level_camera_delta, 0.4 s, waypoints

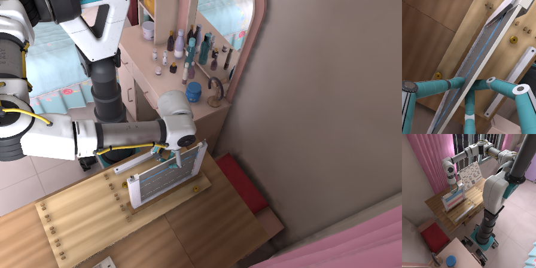R 20 850 433, 0 100 -2, -56 2 83, 5, tips 0 -13 199, 4 5 198, -5 5 198. Base. Camera 1109, 13 83 54, 99 -15 0

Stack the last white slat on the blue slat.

R500514500500500500499t500499500i501500500m499500500
